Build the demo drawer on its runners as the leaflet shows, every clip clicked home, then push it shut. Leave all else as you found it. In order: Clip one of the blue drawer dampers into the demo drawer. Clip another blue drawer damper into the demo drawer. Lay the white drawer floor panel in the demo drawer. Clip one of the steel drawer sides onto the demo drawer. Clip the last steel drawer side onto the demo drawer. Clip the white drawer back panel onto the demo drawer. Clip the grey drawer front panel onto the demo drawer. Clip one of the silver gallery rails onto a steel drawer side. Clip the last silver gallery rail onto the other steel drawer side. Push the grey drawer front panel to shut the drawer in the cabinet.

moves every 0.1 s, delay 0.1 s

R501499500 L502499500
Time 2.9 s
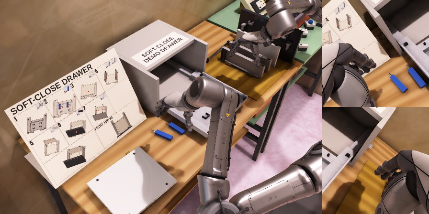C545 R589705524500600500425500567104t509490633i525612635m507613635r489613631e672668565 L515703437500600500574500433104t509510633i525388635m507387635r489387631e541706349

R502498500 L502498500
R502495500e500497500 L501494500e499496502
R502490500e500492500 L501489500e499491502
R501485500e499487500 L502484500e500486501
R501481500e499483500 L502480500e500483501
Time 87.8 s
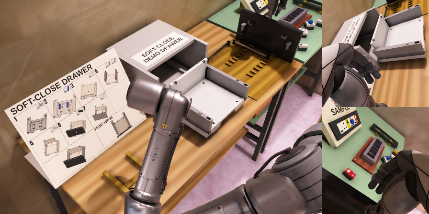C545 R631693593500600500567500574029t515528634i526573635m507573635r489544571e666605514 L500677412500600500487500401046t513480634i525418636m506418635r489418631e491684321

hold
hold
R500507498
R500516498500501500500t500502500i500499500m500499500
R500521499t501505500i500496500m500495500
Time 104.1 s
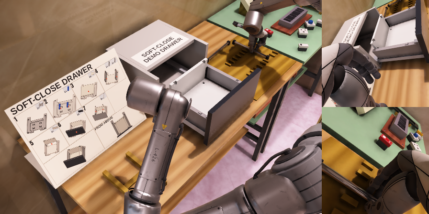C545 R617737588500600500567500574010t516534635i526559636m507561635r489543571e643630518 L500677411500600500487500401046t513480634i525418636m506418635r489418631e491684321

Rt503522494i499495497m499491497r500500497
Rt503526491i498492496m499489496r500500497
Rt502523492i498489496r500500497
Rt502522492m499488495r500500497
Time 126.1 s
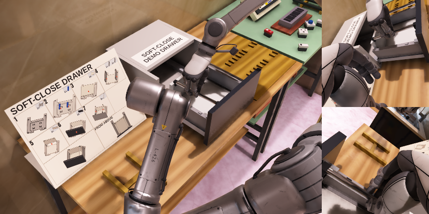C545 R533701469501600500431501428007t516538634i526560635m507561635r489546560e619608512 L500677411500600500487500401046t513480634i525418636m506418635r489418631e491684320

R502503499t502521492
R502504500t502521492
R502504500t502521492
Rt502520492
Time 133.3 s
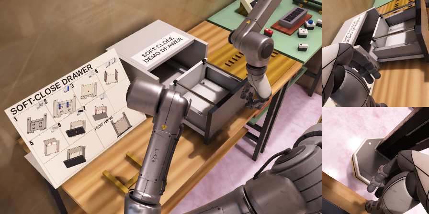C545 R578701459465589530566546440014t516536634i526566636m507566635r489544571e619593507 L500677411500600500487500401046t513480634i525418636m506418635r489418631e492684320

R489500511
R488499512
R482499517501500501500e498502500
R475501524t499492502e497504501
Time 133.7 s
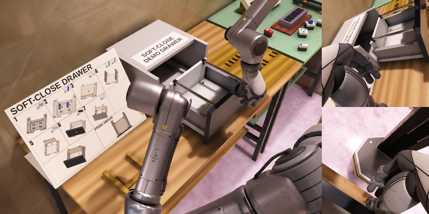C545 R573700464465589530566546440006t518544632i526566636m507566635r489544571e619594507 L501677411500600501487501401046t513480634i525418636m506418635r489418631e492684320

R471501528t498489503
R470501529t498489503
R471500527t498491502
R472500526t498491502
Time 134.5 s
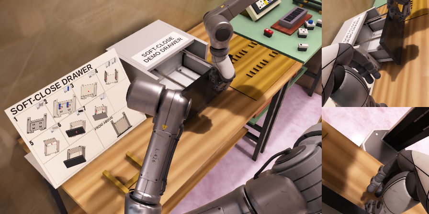C545 R550701484465589530566546440014t516535635i526566636m507566635r489544571e615600508 L500677411500600500487500401046t513480634i525418636m506418635r489418631e492684320

R479499519
R484499514e490505497
R488499512t499495500e491504497
R488499511e491505497
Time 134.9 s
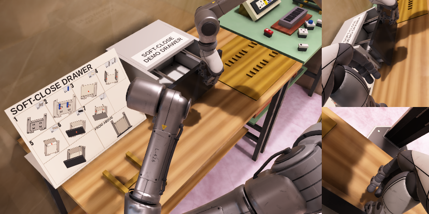C545 R542701492465589530566546440016t516534635i526566636m507566635r489544571e612603508 L500677411500600500487500401046t513480634i525418636m506418635r489418631e492684320

R488500512
R488500512t499493501
R488500512
R490500511t499492502
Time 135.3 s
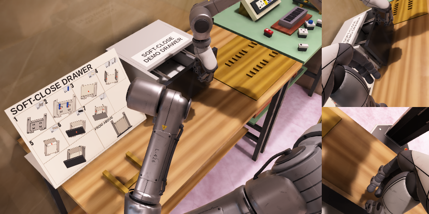C545 R537701496465589530566546440013t516537633i526566636m507566635r489544571e609605507 L500677411500600500487500401046t513480634i525418636m506418635r489418631e491684320

R494500507
hold
hold
Rt500498501
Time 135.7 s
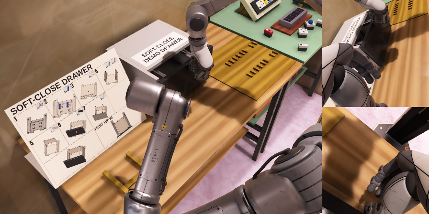C545 R534701499465589530566546440020t515529635i526566636m507566635r489544571e607606506 L500678411500600500487500401046t513480634i525418636m506418635r489418631e491684320

Rt501504499
Rt501506499
R502499498t501505499
R508499493
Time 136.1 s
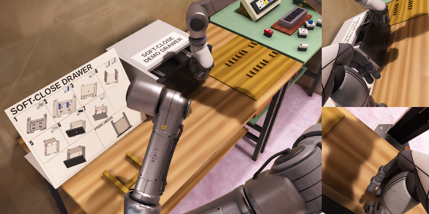C545 R534701499465589530565546440016t516534635i526566636m507566635r489544571e607606506 L500677411500600500487500401046t513480634i525418636m506418635r489418631e491684320

R516497487t500499500i500502500m500502500
R525490478t499495500i500505500m500506500
R532483472t499492500i500508500m500509500
R535477469t498490500i500510500m500510500
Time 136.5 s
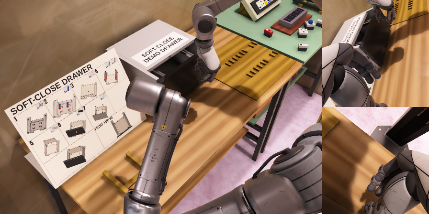C545 R541699493464588531565547441022t515532635i526569636m507570635r489544571e611603507 L500678411500600500487500401046t513480634i525418636m506418635r489418631e491684320

R532474471t498490500i500511500m500510500e518476499
R525478477t499491500i500510500m500509500
R518484484
R510492492
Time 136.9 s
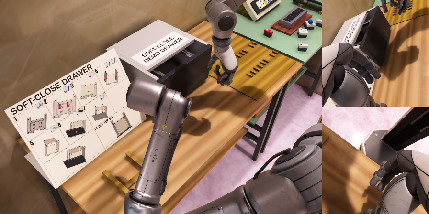C545 R553690482464588531565547441047t513520635i526583636m507582635r489544571e619593507 L500677411500600501487501401046t513480634i525418636m506418635r489418631e492684320

hold
hold
hold
hold
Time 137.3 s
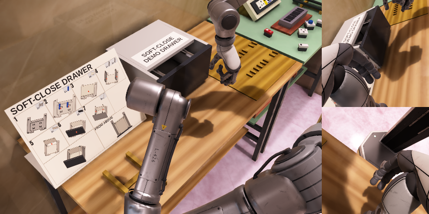C545 R554689481465589530565546440050t513518635i526584636m507584635r489544571e620592507 L500677411500600500487500401046t513480634i525418636m506418635r489418631e492684320

hold
hold
hold
hold
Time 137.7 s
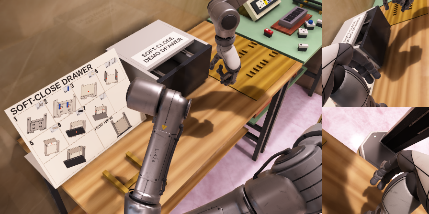C545 R554689481465589530565546440050t513518634i526584636m507584635r489544571e620592507 L500677411500600500487500401046t513480634i525418636m506418635r489418631e492684320

hold
hold
hold
hold
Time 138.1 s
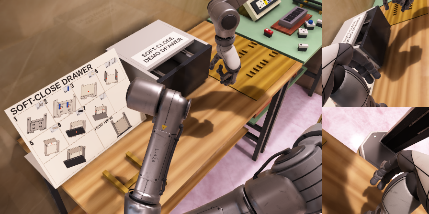C545 R554689481465589530566546440050t513518635i526584636m507584635r489544571e620592507 L500677411500600500487500401046t513480634i525418636m506418635r489418631e492684320

done
